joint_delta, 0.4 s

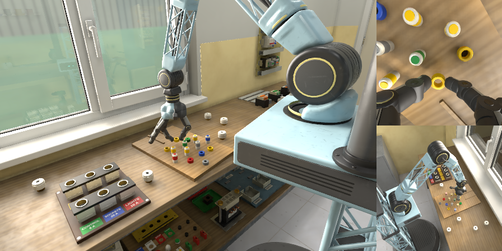R joints 6 42 3 119 -6 20 -42, 618 -28 59, 0 0 -100, 71 70 0, 21, tips 0 -25 176, 30 113 166, 0 19 178, -30 111 168. Torso joints 552. Camera -50 644 544, 60 -69 -41, -77 -64 -5

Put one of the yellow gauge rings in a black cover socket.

R445451505494512556548485t500505499i500491506m500493498r500500499
